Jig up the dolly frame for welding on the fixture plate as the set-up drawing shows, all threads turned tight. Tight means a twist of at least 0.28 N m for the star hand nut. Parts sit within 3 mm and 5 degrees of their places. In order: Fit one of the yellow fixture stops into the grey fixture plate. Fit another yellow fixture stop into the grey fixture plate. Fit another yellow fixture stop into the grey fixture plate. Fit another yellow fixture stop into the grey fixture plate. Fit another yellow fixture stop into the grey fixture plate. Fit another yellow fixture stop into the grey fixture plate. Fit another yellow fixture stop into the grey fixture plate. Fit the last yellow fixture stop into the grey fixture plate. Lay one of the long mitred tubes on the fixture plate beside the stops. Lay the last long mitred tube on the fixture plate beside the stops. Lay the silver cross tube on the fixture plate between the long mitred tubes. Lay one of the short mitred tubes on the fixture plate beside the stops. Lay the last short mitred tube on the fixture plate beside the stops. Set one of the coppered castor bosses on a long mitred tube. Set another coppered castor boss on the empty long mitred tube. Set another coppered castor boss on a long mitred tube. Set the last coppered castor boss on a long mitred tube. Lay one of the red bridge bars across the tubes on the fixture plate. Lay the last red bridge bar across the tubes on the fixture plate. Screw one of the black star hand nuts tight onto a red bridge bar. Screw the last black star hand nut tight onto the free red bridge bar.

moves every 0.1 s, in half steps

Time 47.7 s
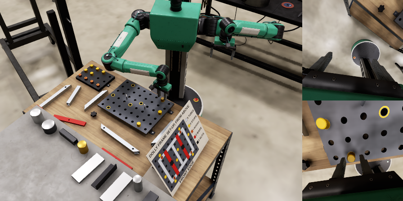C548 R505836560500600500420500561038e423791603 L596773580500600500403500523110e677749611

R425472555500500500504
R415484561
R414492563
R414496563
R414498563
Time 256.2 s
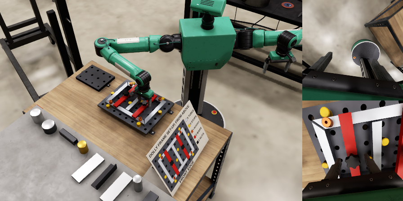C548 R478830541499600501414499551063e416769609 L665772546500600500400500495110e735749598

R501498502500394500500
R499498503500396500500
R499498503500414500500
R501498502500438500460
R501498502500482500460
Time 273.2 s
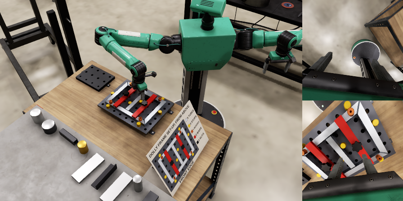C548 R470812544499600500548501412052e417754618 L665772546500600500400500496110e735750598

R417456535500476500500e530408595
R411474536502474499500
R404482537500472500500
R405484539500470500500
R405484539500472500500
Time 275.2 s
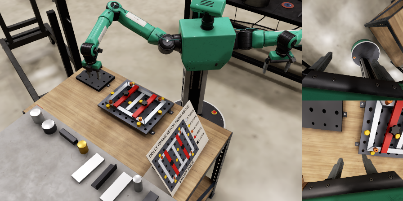C548 R401799571500600500594500465052e432735659 L665772546500600500400500495110e735750598

hold
hold
hold
hold
hold
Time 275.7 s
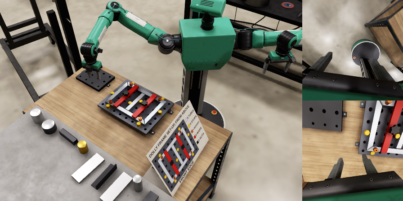C548 R401799571500600500593500465052e432735659 L665772546500600500400500495110e735750598

hold
hold
hold
hold
hold
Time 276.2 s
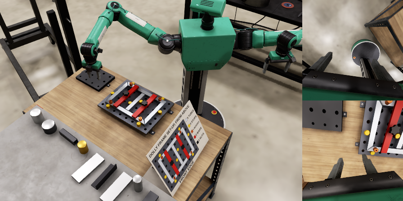C548 R401799571500600500593500465052e432735659 L665772546500600500400500495110e735750598

done
